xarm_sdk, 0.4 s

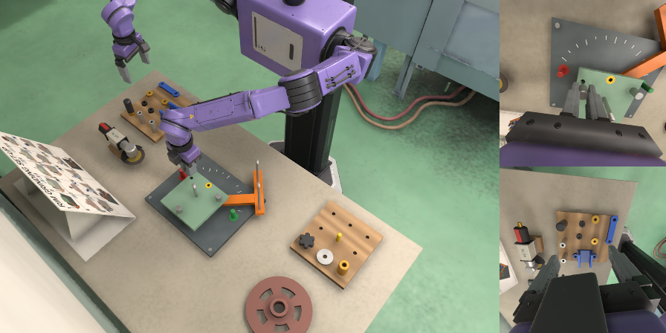R 432 -360 1021, 0 0 -100, -97 -26 0, 94. L 565 19 935, 0 0 -100, 0 100 0, 17. Base. Camera 939 661 1965, -40 -40 -82, -67 74 -4
right.set_servo_cartesian([431.9, -360.0, 1021.4, -179.9, 0.0, -75.1])
right.set_gripper_position(850)
left.set_servo_cartesian([564.8, 19.0, 934.8, 180.0, -0.1, -179.7])
left.set_gripper_position(151)
base.move(0.0, 0.0, 0.0)

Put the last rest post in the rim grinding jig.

right.set_servo_cartesian([431.8, -360.0, 1021.4, -179.9, 0.0, -75.1])
left.set_servo_cartesian([565.8, 19.6, 927.2, 180.0, 0.0, -179.7])
left.set_gripper_position(0)
base.move(0.1, -0.1, 0.0)
